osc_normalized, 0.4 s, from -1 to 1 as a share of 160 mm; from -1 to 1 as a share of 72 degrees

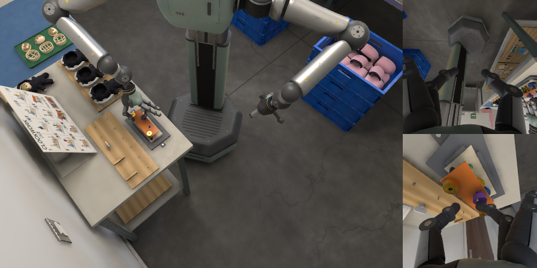R 422 -205 900, 33 22 -92, -42 90 6, 29, tips 0 -28 145, 23 101 131, 0 18 142, -23 100 131. L 278 326 944, -25 -32 -91, 79 -61 0, 44, tips 0 31 144, 23 -101 131, 0 -30 146, -23 -102 129. Base. Camera 1008 266 2175, -41 -12 -91, -24 97 -1

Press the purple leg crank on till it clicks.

[0.000, -0.005, 0.080, 0.000, 0.000, 0.000, 0.16, 0.000, 0.000, 0.000, 0.000, 0.000, 0.000, 0.000, 0.045, 0.008, 0.000, 0.000, 0.000, 0.004, -0.002, 0.000, 0.000, 0.000, 0.000, 0.31, 0.000, 0.000, 0.000, 0.000, 0.000, 0.000, 0.000, 0.000, 0.000, 0.000, 0.000, 0.000, 0.000, 0.000, 0.000]
